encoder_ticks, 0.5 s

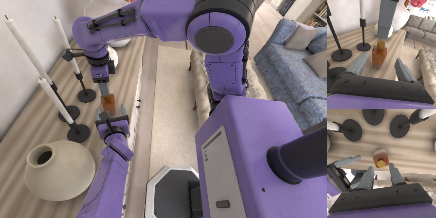R joints 153 -18 -24 105 49 -69 153, 485 -313 976, 0 0 -100, 26 -97 0, 44. L joints 112 -4 52 99 156 -31 -20, 453 -245 921, 32 -90 -30, -94 -34 0, 80. Torso joints 678. Camera 319 81 1423, -12 -58 -81, -99 -2 16
3788,1845,1780,3241,2606,1260,3785,44,3328,2002,2635,3169,3828,1698,1816,80,678

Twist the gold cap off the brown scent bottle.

3771,1872,1798,3251,2579,1309,3774,44,3287,1959,2631,3097,3819,1709,1819,80,678
